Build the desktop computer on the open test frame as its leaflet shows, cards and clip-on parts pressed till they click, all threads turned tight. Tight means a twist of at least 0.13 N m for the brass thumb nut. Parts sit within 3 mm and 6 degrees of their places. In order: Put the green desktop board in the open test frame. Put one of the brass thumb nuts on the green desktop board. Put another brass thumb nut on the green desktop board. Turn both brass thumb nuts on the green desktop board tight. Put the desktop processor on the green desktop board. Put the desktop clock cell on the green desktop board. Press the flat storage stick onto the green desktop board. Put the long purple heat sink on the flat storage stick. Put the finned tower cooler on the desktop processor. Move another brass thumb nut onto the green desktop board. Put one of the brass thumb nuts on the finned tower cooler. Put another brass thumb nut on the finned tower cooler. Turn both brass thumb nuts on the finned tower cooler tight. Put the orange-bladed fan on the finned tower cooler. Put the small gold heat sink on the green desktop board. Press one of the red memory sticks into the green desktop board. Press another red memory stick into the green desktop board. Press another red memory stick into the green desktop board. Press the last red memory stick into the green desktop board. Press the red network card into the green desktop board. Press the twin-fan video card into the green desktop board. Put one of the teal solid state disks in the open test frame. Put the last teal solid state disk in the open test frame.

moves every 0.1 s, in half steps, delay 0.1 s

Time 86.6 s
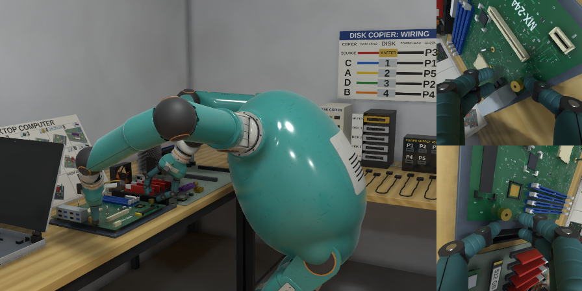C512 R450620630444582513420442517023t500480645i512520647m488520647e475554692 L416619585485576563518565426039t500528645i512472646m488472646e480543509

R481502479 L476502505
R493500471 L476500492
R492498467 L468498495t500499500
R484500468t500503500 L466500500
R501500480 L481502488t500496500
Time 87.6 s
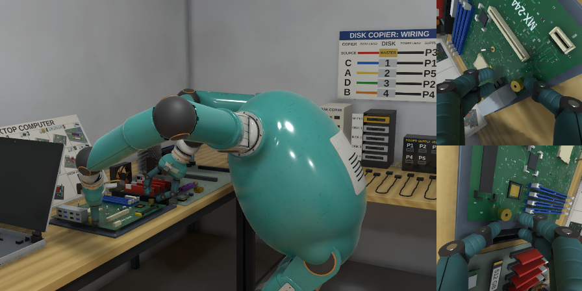C512 R450620630444582513420442517023t500480645i512520647m488520647e475554692 L416619585485576563518565426039t500528645i512472646m488472646e479543509

R480502480 L476502505
R493500471 L474500493
R492498467 L468498495
R484500468 L466500500t500498500
R501500480t500505499 L481502488
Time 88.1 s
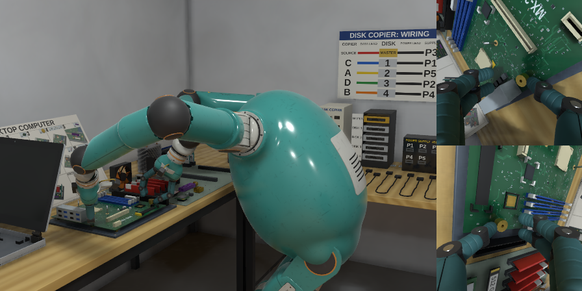C512 R447621623444582513420443517028t500475646i512520647m488520647e475555688 L410619585485576563518565426043t500532646i512472646m488472646e475543511

R526500490t500506499 L501502474t500496499
R528500496 L508500476
R514500497t500501500 Lt500499500
Rt500499500 Lt500501500
hold
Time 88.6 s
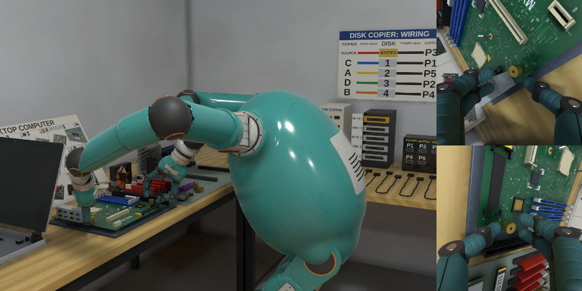C512 R451621622444582513420442517023t500480645i512520647m488520647e475555686 L410619581485576563518565426039t500528645i512472646m488472646e477543510

R500500506 L505500502
R499498532 L526498514e516504492
R495498555 L544498526
R485500540500502500500 L526498529
R476500505 L495500521
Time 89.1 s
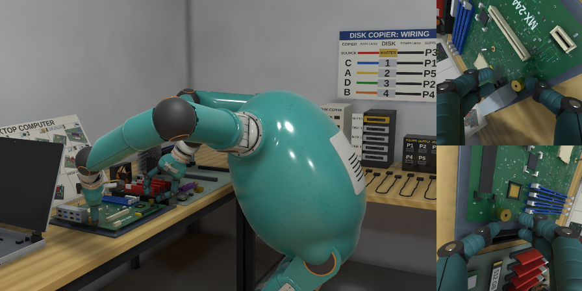C512 R450620630444582513420442517024t500479645i512520647m488520647e475554692 L415619585485576563518565426040t500529645i512472646m488472646e480544509

R481502479502500499500 L476502505500500500500
R493500471 L474502493
R492498467 L468498495
R484500468 L468500499t500497500
R503500480t500505500 L482502487
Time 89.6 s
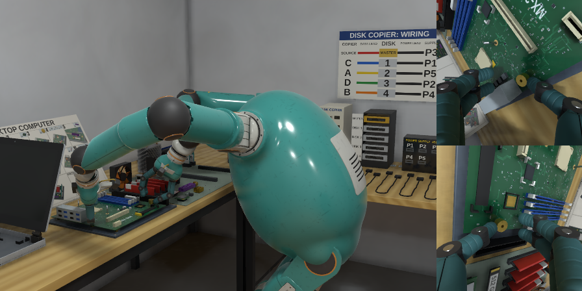C512 R447621623445582514420443517028t500475646i512520647m488520647e475554687 L409619585485576563518565426043t500532645i512472646m488472646e475544511

R528500496t500506499 L506500476t500495500
R528500530 L534500489t500498500
R508500555t500501500 L548500514
R485500540t500499500 L525500527t500501500
R474500505 L493500522
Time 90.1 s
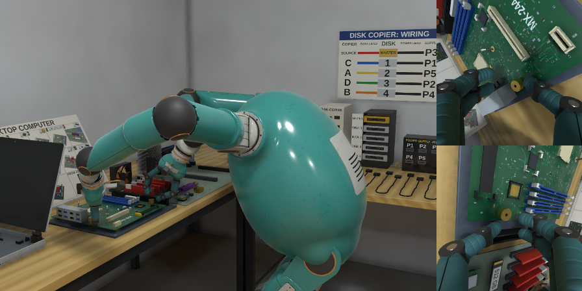C512 R450621630444582514420442517023t500480645i512520647m488520647e475554692 L416619585485576563518565426039t500528645i512472646m488472646e480543509

R481500479 L476500505
R495500470 L474500493
R492498467 L469498497
R484500468 L468500499
R503502480e499510481 L481500488t500496500
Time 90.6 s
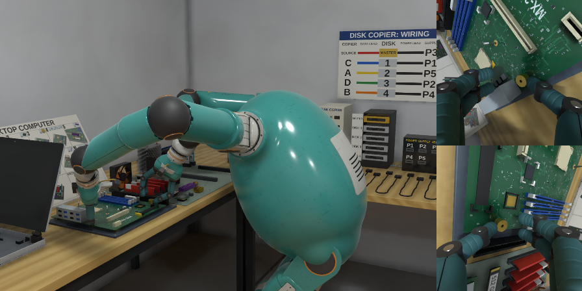C512 R447620624445582514420443517028t500475646i512520647m488520647e475554689 L411619585485576563518565426043t500532645i512472646m488472646e476543511

R526500496t500506499 L504502477
R528498530 L534500489t500498500
R510498554t500501500 L548498514
R487502539t500499500 L525500527t500501500
R474502505 L493502522
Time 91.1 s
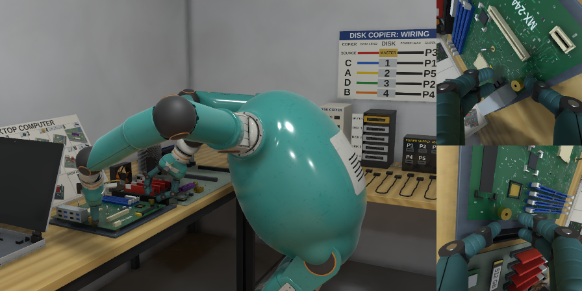C512 R450620630444582514420442517023t500480645i512520647m488520647e475554692 L416619585485576563518565426039t500528645i512472646m488472646e479543509

R480502480 L476502505
R493500471 L474498493
R492498467 L468498495
R485500467 L466500500t500498500
R503500480t500505500 L481502488t500496500
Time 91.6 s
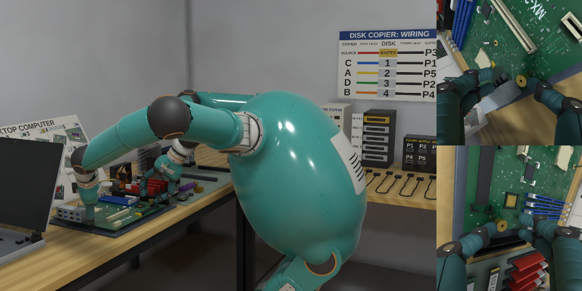C512 R447621623445582514420443517028t500475646i512520647m488520647e475555688 L410619585485576563518565426043t500532646i512472646m488472646e475543511

R526500496t500505499 L504502477
R528498528t500504499 L534500489e532502484
R509498552t500501500 L550498513t500500499
R485500540t500499500 L525498527t500501500
R474502505 L493502522
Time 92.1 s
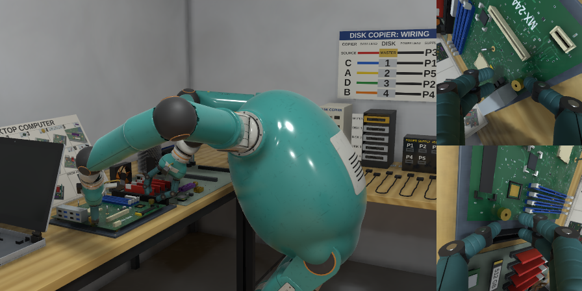C512 R450620630444582514420442517023t500480645i512520647m488520647e475554692 L416619584485576563518565426039t500528645i512472646m488472646e480543509

R482502481 L477500507
R493500471 L476500492
R492498467 L468498495t500499500
R485500467 L466500500
R503502480t500505500 L481502488t500496499
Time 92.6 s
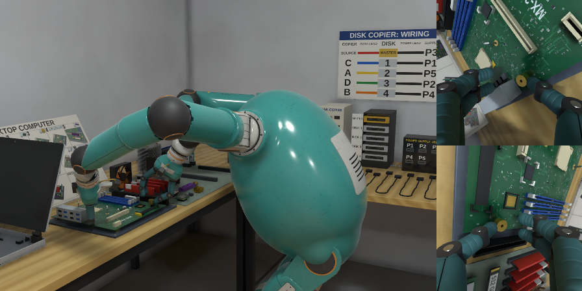C512 R448620624445582514420443517028t500475646i512520647m488520647e475554689 L410619585485576563518565426043t500532646i512472646m488472646e476543511

R527500492t500506499 L501502474
R529498498 L510500475t500498500
R514498497t500500499
Rt500499500
Lt500501500
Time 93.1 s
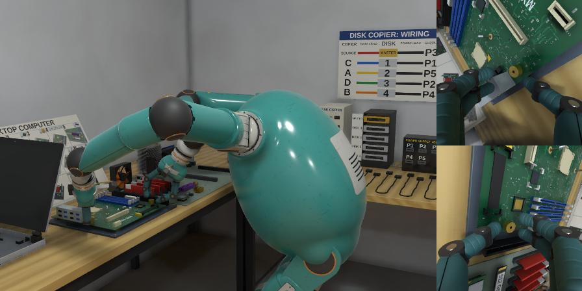C512 R451620622444582514420442517023t500480645i512520647m488520647e475555686 L410619581485576563518565426039t500528645i512472646m488472646e477543510

R500500504 L503500503
R499500532 L526500514
R495502555 L543500524
R484502538 L523500528
R476500505 L493500522
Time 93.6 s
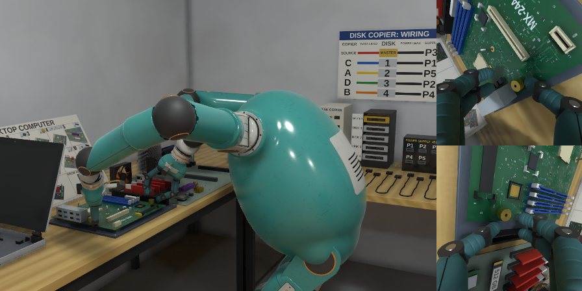C512 R450621629444582514420442517024t500479645i512520647m488520647e475554692 L416620585485576563518565426040t500529645i512472646m488472646e479543509

R482500481 L476500505
R493500471 L474500493
R490498467 L469498497t500499500
R485500465 L468500499
R502500478t500505499 L481502488t500496500
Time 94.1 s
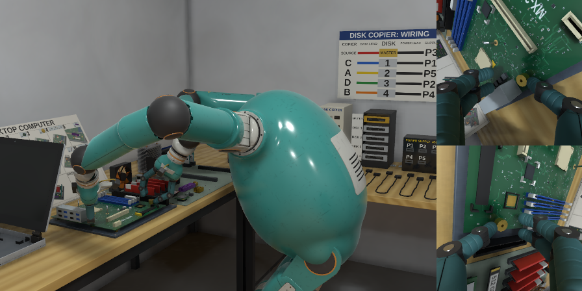C512 R447620624445582514420443517028t500475646i512520647m488520647e475554689 L410619585485576563518565426043t500532646i512472646m488472646e476543511

R526500496 L503502475t500495500
R528500530 L534500489t500498500
R510500554e500500558 L551498515
R487500539t500499500e500504540 L525500527t500501500
R474500505 L493500522
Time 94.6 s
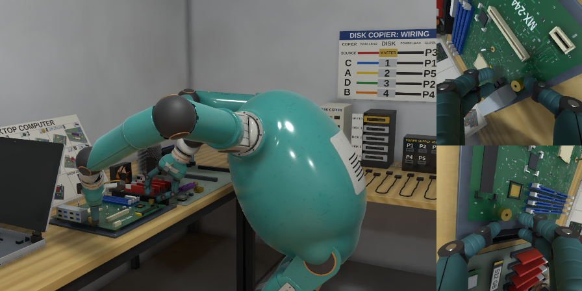C512 R450621630444582514420442517023t500480645i512520647m488520647e475554692 L416619585485576563518565426039t500528645i512472646m488472646e479542509

R481500479 L476500505
R493500471 L474500493
R492500467t500501500 L469498497
R485500467 L468500499
R502500478t500505500 L481502488t500496499
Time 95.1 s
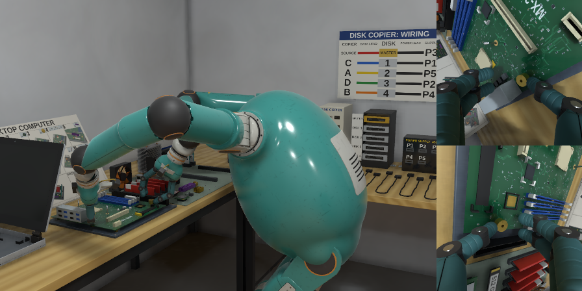C512 R448621624445582514420443517028t500475646i512520647m488520647e475555689 L410619585485576563518565426043t500533646i512472646m488472646e476543511

R526500496 L504502477
R528498530 L534500489t500498500
R510498554t500500499 L550500513
R486502537t500499500 L524500525t500500501
R474502504t500499500 L491500522t500501500
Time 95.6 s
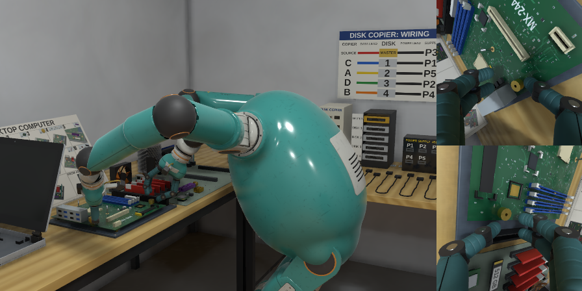C512 R450621630444582514420442517024t500479645i512520647m488520647e475554693 L415619585485576563518565426039t500528645i512472646m488472646e479542510

R481502479 L477502507
R494500472 L476500492
R490498467 L468498495t500499500
R484500468 L466500500
R502500476t500505499 L481502488t500496500
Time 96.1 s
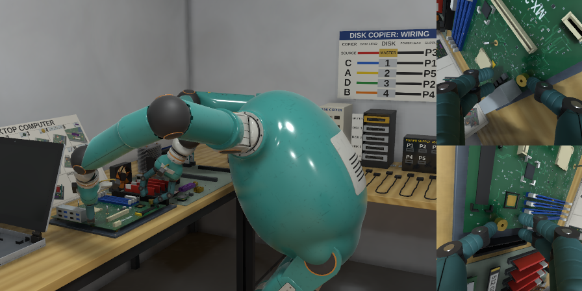C512 R447621623445582514420443517028t500475646i512520647m488520647e475555687 L410619585485576563518565426043t500532646i512472646m488472646e475543511

R526500495 L503502475t500495500
R528500530 L534500489t500498500e532502484
R510500554t500501500 L551498515
R487500539t500499500 L525498527t500501500
R476502505t500499500 L493504520
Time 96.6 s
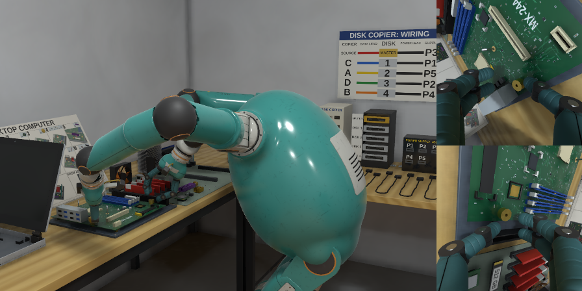C512 R450621629444582514420442517023t500480645i512520647m488520647e475554692 L416619585485576563518565426039t500528646i512472646m488472646e480543509

R480500480 L477502507
R493500471 L474498495
R492498467 L467498497
R485500465 L466500500
R503500480t500505499 L481502488t500497500
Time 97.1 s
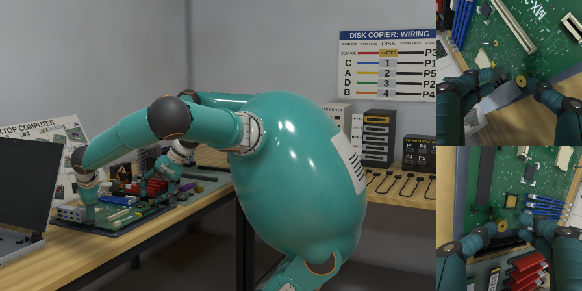C512 R448621624445582514420443517028t500475646i512520647m488520647e475554689 L411619585485576563518565426043t500532646i512472646m488472646e476543511

R529500491t500505499 L499500475t500497500
R529498498 L508498476t500498500
R514500497t500501500
Rt500499500 L499502498t500501500
Lt500501500
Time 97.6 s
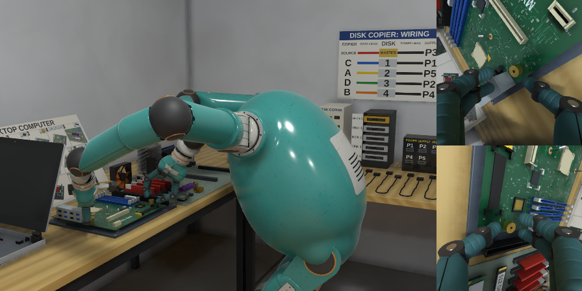C512 R451621622444582514420442517023t500480645i512520647m488520647e475554686 L410619581485576563518565426039t500528646i512472646m488472646e477543510

hold
hold
R496498534 L527498515
R491498561 L547498529
R483498545498500501500 L527496531
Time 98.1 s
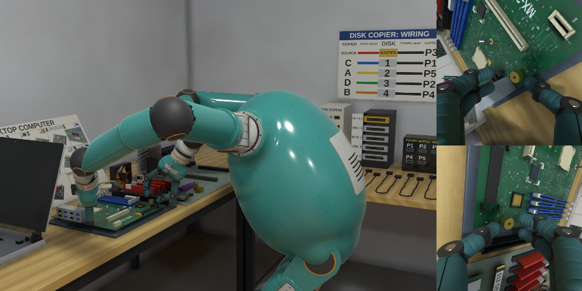C512 R450620626444582514420442517024t500479645i512520647m488520647e475554688 L413619583485576563518565426040t500529646i512472646m488472646e478543510

R477500507 L495498521
R481500479 L476500505500500500500
R493500471 L474500493
R490498467 L466498496
R483500466t500503500 L464502501t500498500
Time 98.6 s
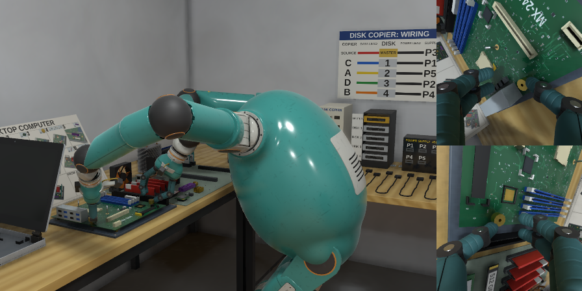C512 R448620627444582514420443517028t500475646i512520647m488520647e475554691 L412619585485576563518564426043t500532646i512472646m488472646e477543510

R501500474t500506499 L481502488t500495499
R526500490t500508499 L504500477t500494499
R529498498e500504494 L534500489
Rt500501500e499508498 L551500515t500499500
Rt500498500 L526500524t500501500
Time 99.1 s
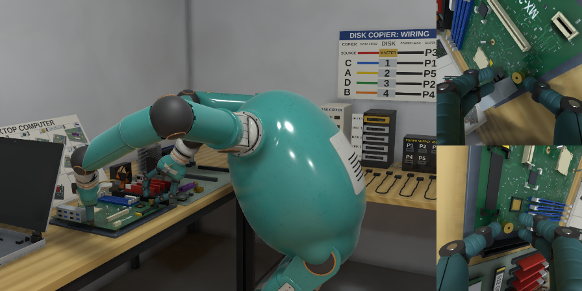C512 R451620622444582513420442518022t500481645i512520647m488520647e475554686 L413619583485576563518565426039t500528645i512472646m488472646e478543510

Rt500498500 L491500521
L475500507
L474500495
L469498497
L468500501t500497500
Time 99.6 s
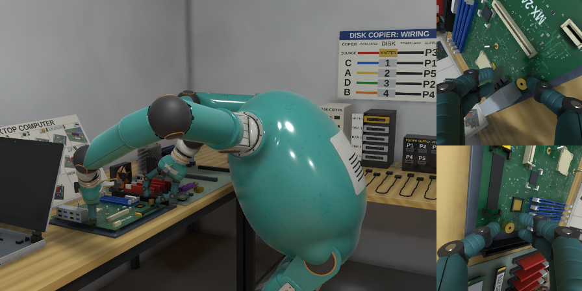C512 R451620622444582513420442518024t500479645i512520647m488520647e475555686 L411619585485576563518564426043t500533645i512472646m488472646e476543511

L483498489
L506500476t500495500
L534500489
L548500514t500499500
L524500525t500501500
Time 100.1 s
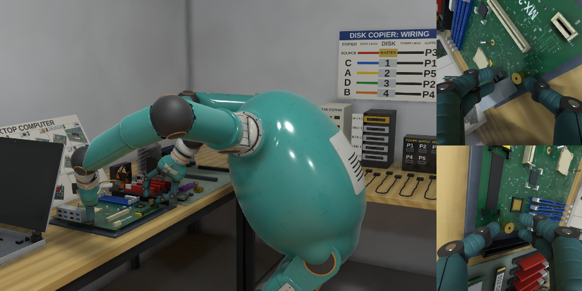C512 R451620622444582513420442518024t500479645i512520647m488520647e475555686 L413619583485576563517565426039t500528645i512472646m488472646e478542510

L493500522
L478500508
L474500495
L468498495t500499500
L466498500
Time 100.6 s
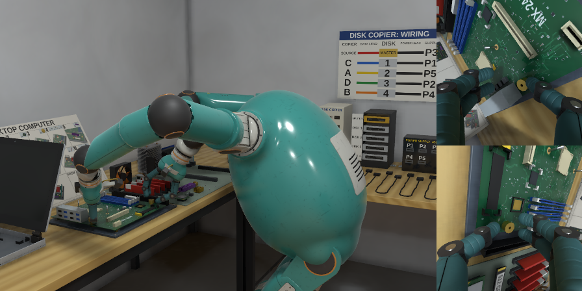C512 R451620622444582513420442518024t500479645i512520647m488520647e475555686 L412619585485576563518564426043t500533646i512472646m488472646e476543511

L479498489t500495500
L504500477
L534500489e534502483
R502500499 L550500513t500500499
L525500527t500501500
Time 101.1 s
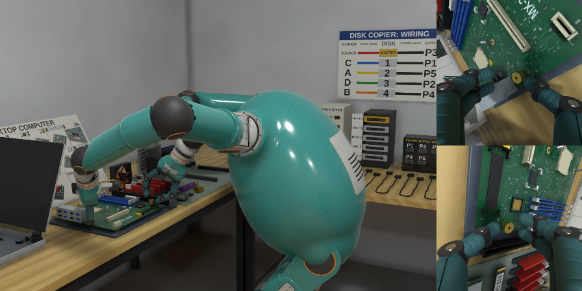C512 R451620622444582513420442518024t500479645i512520647m488520647e475555687 L413619583485576563518565426039t500528646i512472646m488472646e478543510

L493502520
L477502507
L474500495
L469498497
L466498500
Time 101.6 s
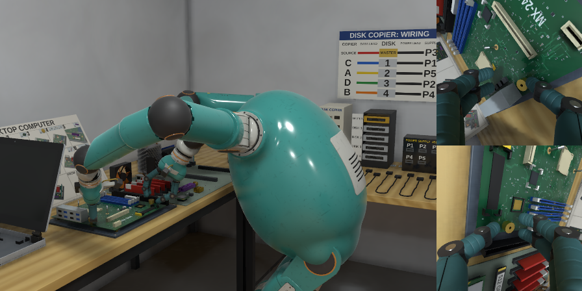C512 R451620622444582513420442518024t500479645i512520647m488520647e475555686 L412619585485576563518564426043t500532646i512472646m488472646e477543510

L479500489t500495499
L499500475
L508498476
Lt500499500
Lt500501500
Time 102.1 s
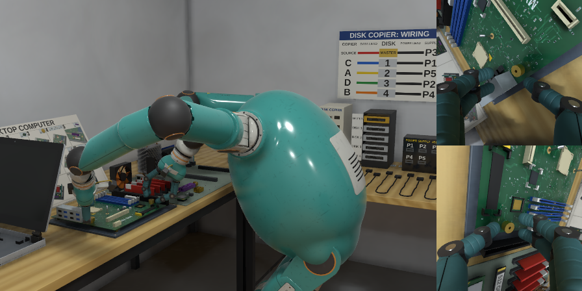C512 R451620622444582513420442518024t500479645i512520647m488520647e475555686 L410619581484576563518565426039t500528645i512472646m488472646e477543510

hold
R500498500i500499500m500499500 Lt500497500i500504500m500503500
R500492500t500504499i500497499m500497499 L500492500t500493500i500507500m500506500
R500486500502496495500t500502500i500498500m500498500 L500482500496502501500t500497500i500502500m500502500
R497486503504488482500t500504499i500496499m500497499 L503468501482510504500t500498500i500502500m500502500
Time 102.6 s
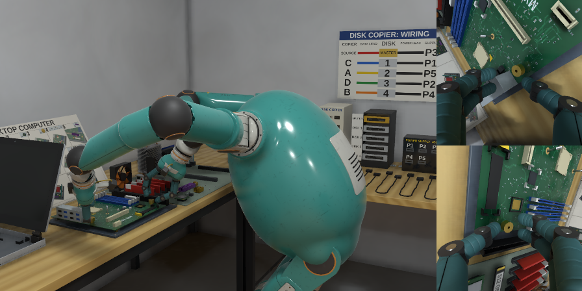C512 R451619622445582513419443516020t500481645i512518646m488518646e475554687 L410617581485577562517564425030t500524645i512476646m488476646e478543510

R494488507506480470500t500499500i500501500m500501500 L504462505466520506500t500496500i500504500m500504500
R492496507506472459500t500499500i500501500m500501500 L505480507452528508500
R492502507505464451500t500499501 L505506509443534509500t500496500i500504500m500504500
R491504510501462451500 L501522508440538505500t500499500i500501500m500501500
R490506508498462454500 L501528508441538503500t500494498i500505499m500505499
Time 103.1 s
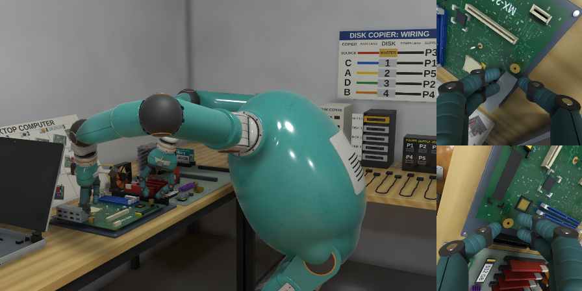C512 R450618624473596507404473493021t500481645i512518646m488518646e475554692 L411614582491594533493532406022t500520645i512480646m488480646e472542513

R490508508497466458500 L500526506451534499500t500499500i500501500m500501500
R494508507496470467500 L500522506460528496500t500495499i500504499m500504499
R499504503497482482500 L500512504475518497500t500501500i500501500m500500501
Lt500502501i500499501
hold
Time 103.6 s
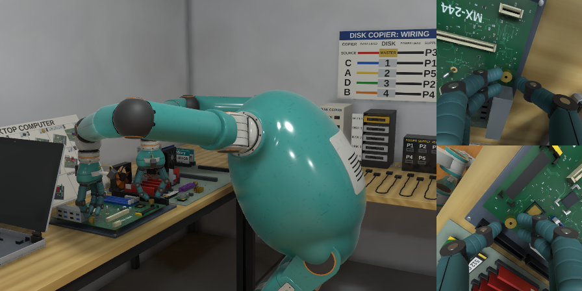C512 R449620625500600502404500470020t500481646i512518646m488518646e475559694 L412620583497600499469498405016t500517644i512483646m488483646e456545524

R500500500500500500500 Lt500502501
R498500501 L500502500
hold
hold
hold
R501504502 L502504499502500499500
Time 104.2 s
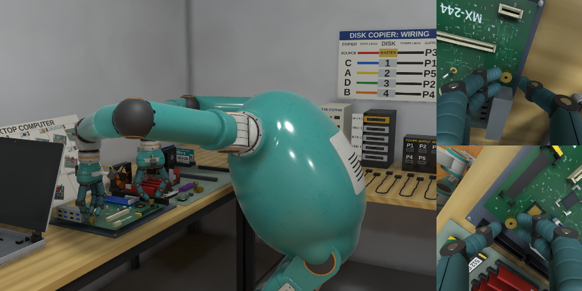C512 R449620625500600501405501470020t500481646i512518646m488518646e475559694 L412620583497600499469498405020t500519645i512482647m488482647e456545524

R499510503498500501500 L503512501
R499516503 L501518502501500497500
R500518500 L500520500
R500514500 L500514500
hold
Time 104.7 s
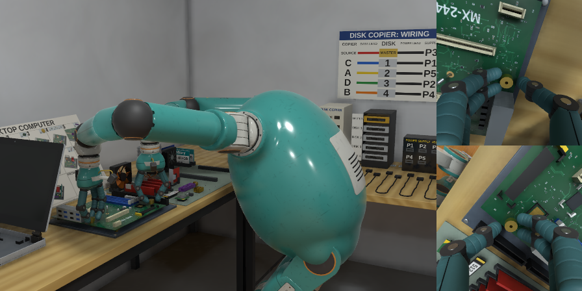C512 R449623626500600501405500470020t500481646i512518646m488518646e475561695 L412624583498600500469499405020t500519645i512482647m488482647e455546524

L500500500
hold
Rt500505500i500497501m500497501 Lt500496500i500505500m500504500
Ri500496501m500496501 L500500500501502502500m500505500
Rt500506500i500495500m500495500 L500498500t500495500i500506500m500505500
Rt500505500i500494500m500494500 Lt500495500i500506500m500506500
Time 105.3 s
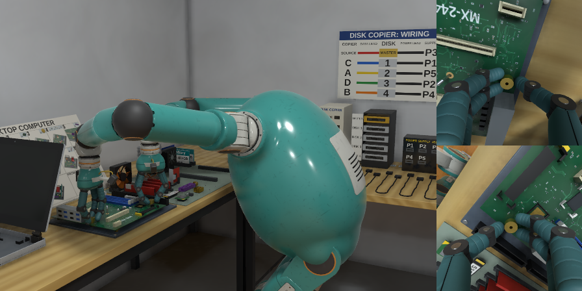C512 R449623626500600501405500470014t500485646i512516647m488516647e475562695 L412624583497600501468500405013t500516645i512486647m488485647e455546524

Rt500506498i500495498m500495498 Lt500496500m500501499
Rt500516492i500487495m500488495 L497500499t500489495i500509496m500510496
R500500500t500525486i500480491m500482491 Lt500478488i500517491m500519491
Rt500520489i500484493m500486494 Lt500477486i500520490m500521490
Rt500517491i500486494m500489495 Lt500480489i500517492m500518492
Rt500518490i500485493 Lt500480489i500517492m500518492
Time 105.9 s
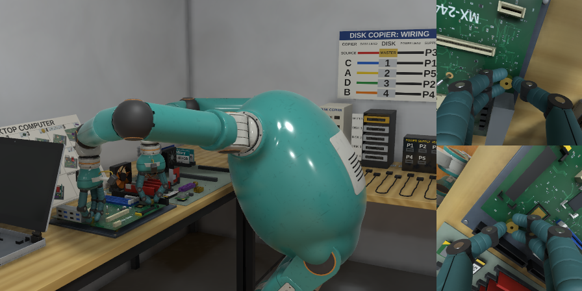C512 R449624626500600501404500470006t500489645i512512646m488510645e475562695 L412624583497600500468500405005t500511644i512490646m488488646e455546524

Rt500520489i500483492m500487494 Lt500478488i500519491m500520491
Rt500523487i500481491m500485493 Lt500477487i500519490m500520490
Rt500525485i500480490m500484492 Li500520490m500521490
R499498498500502500500 L500498500500502500500t500477486
R499498498501514502500 L500498500500512500500
R499498498501526502500t500525485i500479490m500483492 L500498500498524501500
R500498500500532500500t500526484i500479489 L500498500498528501500
R500498500500532500500 L500498500500530500500e501494502
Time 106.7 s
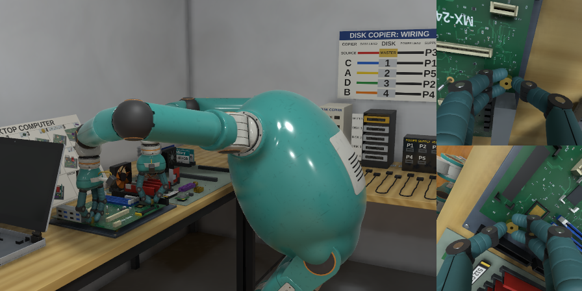C512 R449624626499600501402499483005t500489644i512511646m488510645e475562695 L412624583497600500458499409005t500511644i512490646m488488646e455546524

R498498501500534500500 L500498500500530500500
R500498500500534500500t500526484i500479489m500482491 L500498500501530502500
R500498500500534500500t500527484 L500498500501530502500t500476485i500521489m500521489
R498498501500532500500m500481491 L500498500500528500500
R498498501500524500500 L500498500500522500500
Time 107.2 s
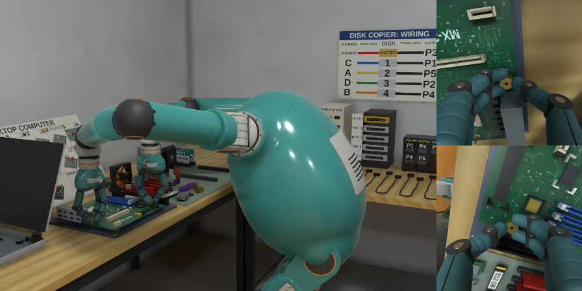C512 R449624625500600501401499513004t500489644i512511646m488510645e475562695 L412624583496600502435499424004t500511644i512490646m488489646e456545524

R498498501500516500500 L500498500498514501500
R498498501500512500500 L500498500498512501500t500475485i500522488m500522489
R498498501500512500500 L500498500500510500500t500474484
R500496500500512500500 L500498500500510500500
R500496500500512500500 L500498500500510500500
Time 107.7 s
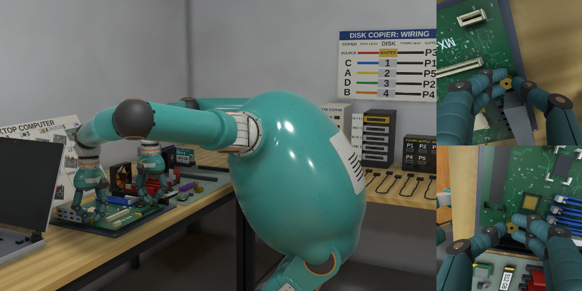C512 R449624625500600501404500527004t500489644i512511646m488510645e475562694 L411624583497600502426499433004t500511644i512490646m488489646e456546524

R498498501500512500500 L500498500500510500500
R498498501500510500500 L500498500500510500500
R498498501501510502500 L500498500500512500500
R498498501501512502500 L500498500500512500500
R501498502500512500500 L502498499499510503500
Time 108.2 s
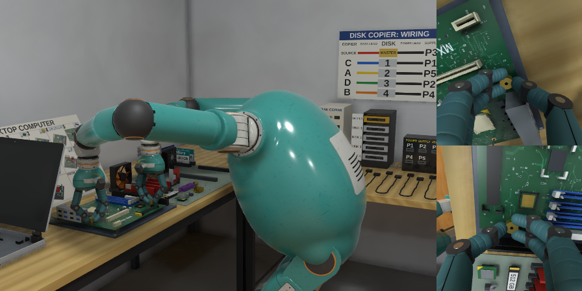C512 R449624625499600501407499536005t500489644i512511646m488510645e475562694 L411624584497600503420499440004t500511644i512490646m488489646e456546524

R499498503500512500500 L502498499499510503500
R499498503500512500500
R500500500500498500500 L500500500500498500500
R500500500500492500500
hold
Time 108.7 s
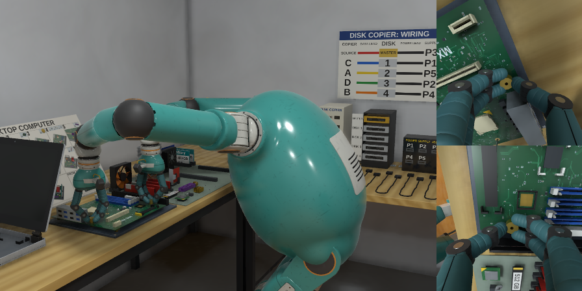C512 R449624625499600501408499539004t500489644i512511646m488510645e475562694 L411624584496600503418499443004t500511644i512490646m488489646e456546524

hold
hold
R501498502500512500500
R501496502500522500500
R501496502500524500500
R501498502500524500500 Li500523488m500523488
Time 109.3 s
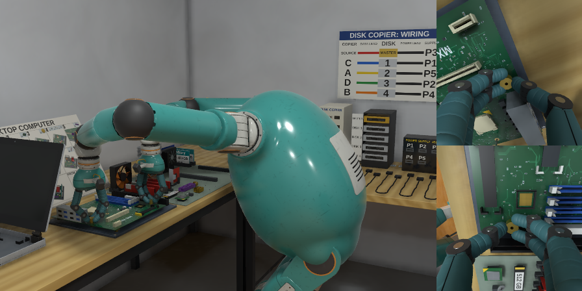C512 R449624625499600501411499546004t500489644i512511646m488510645e475562694 L411624584496600503418499443004t500511644i512490646m488489646e456546524

R501498502500520500500
R501498502500514500500
R501498502500510500500
R500500500500498500500 L500500500500500500500
hold
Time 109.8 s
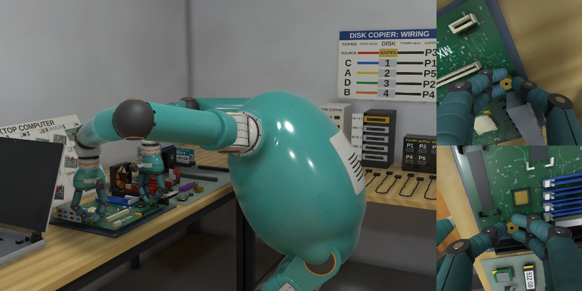C512 R449624625499600501419499558004t500489644i512511646m488510646e475562694 L411624584496600503418499443004t500511644i512490646m488489646e456546524

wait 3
Rt500520489i500484493m500485493 Lt500479489i500518492m500518492
Rt500507497i500494498m500495498 Lt500493497i500506498m500506498
Rt500499500i500501500m500501500 Lt500501500i500499500m500499500
Rt500498500i500502500m500502500 L500500500t500502500i500498500m500498500
Rt500497500i500503500m500502500 Lt500502500i500497500m500498500
